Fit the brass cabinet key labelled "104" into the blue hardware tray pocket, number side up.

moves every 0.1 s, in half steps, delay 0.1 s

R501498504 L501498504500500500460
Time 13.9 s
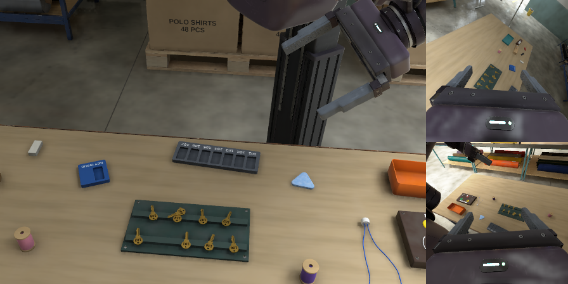C541 R497577467533548418407501463110e437583573 L538588380416552487466468589110e638589440

L492508509500498498460
L477526514500494492460
L461546521500488488500
L450564529501486486500
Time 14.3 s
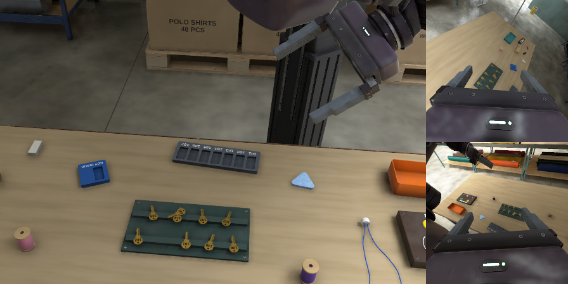C541 R497577467533548419407501463110e437583573 L534592381418556485462469587109e638589440

L447574533499486484460
L449578535499486484460e489494473
R502500502 L450578535501486486460
L453578534501486486474
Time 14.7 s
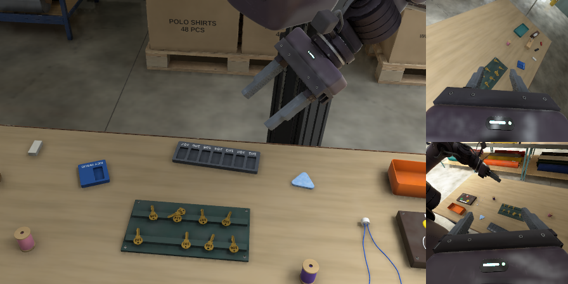C541 R497577467533548418407501463110e437583573 L522609388428565476450474582051e636587436

L455582532501488486500
L453580532501488486500
L454582530501486486500e444480418
L456584530499486485500e427484413
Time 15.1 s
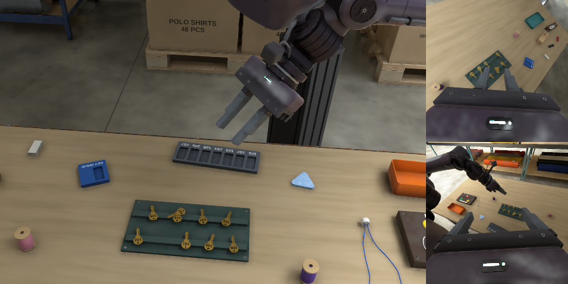C541 R497577467533548418407501463110e437583573 L512627394438573470439479577032e630582425

L458584527499488484500
L459584525501488484500
L459586521501486484500
L462588519499484482500
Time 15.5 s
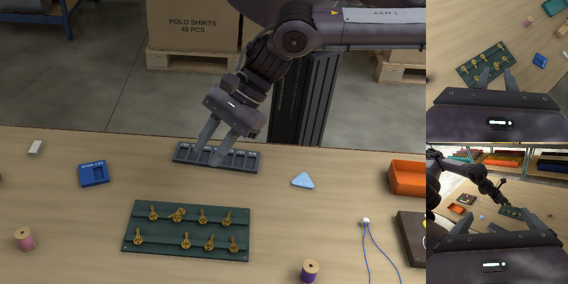C541 R497577466533548419407501463110e437583573 L502647399450580465430487570032e612579406

L465580512499484484500
L473570505501486484500
L482554499501488486500
L489538494500490488500e431508489
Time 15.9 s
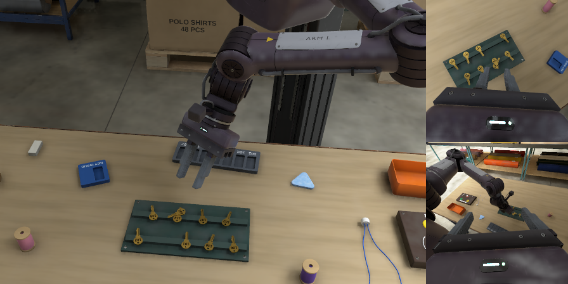C541 R497577467533548419407501463110e437583573 L495664401465585461421496562032e585582394

L497520495500492492500e455500491
L498506500
hold
L502498502
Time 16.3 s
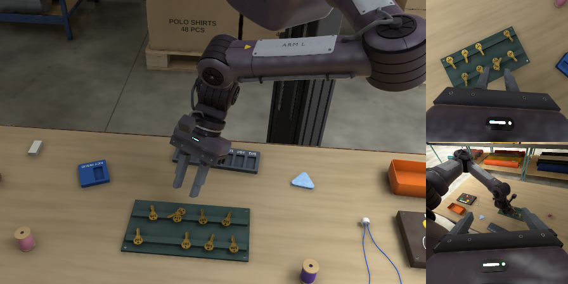C541 R497577467533548419407501463110e437583573 L494669400471587459419500558032e575583393

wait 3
L502496502
hold
hold
L500498502
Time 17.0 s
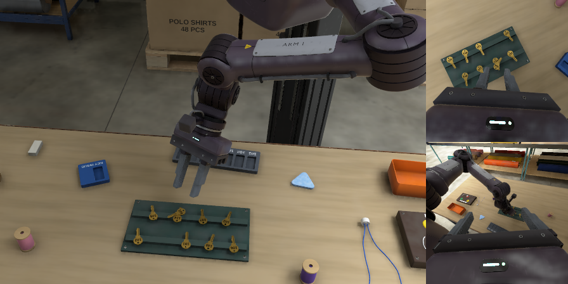C541 R497577467533548419407501463110e437583573 L494668400471587459419500558032e575583393

L495506495
L490518486
L488528479
L488532479
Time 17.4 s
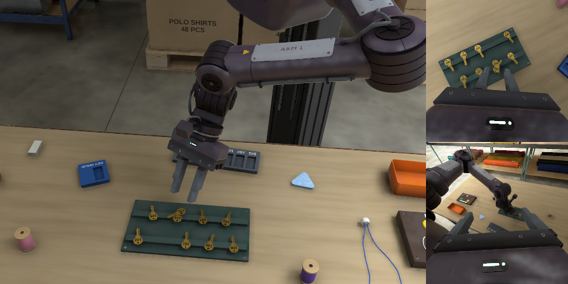C541 R497577467533548419407501463110e437583573 L492671397471587459419500558032e575583393

L490526488
L496518497
L500514502
L500514502
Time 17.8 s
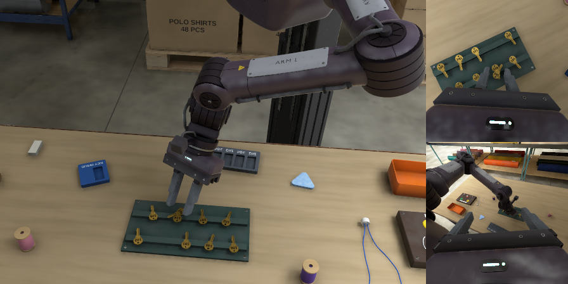C541 R497577467533548419407501463110e437583573 L490677395471587459419500558032e573585393

L502512500
L502510500
L502504502
hold
